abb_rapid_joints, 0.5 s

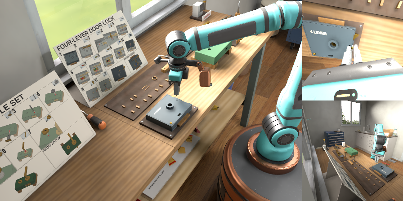R joints -51 -8 111 0 77 -161, 383 392 934, 1 0 -100, 53 -85 0, 8. Camera -285 1117 1737, 57 -50 -65, -69 -72 -5
MoveAbsJ [-50.7,-8.3,111.0,-0.4,76.9,-161.1], vmax, fine, tool0;
g_MoveTo 8.0;

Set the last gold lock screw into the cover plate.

MoveAbsJ [-52.0,-7.9,111.7,-0.1,76.1,-165.7], vmax, fine, tool0;
g_MoveTo 0.0;
